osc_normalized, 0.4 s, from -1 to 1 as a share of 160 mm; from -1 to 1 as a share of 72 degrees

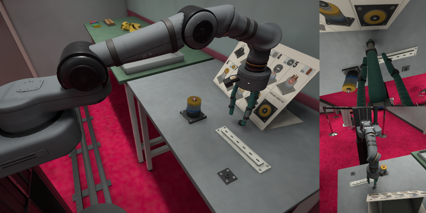R 721 -99 57, 0 0 -100, 47 -88 0, 63. Base. Camera 209 -477 535, 32 73 -60, 90 -43 -5

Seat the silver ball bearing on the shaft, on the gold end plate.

[0.003, 0.000, -0.138, 0.000, 0.000, 0.000, -0.12, 0.000, 0.000, 0.000]
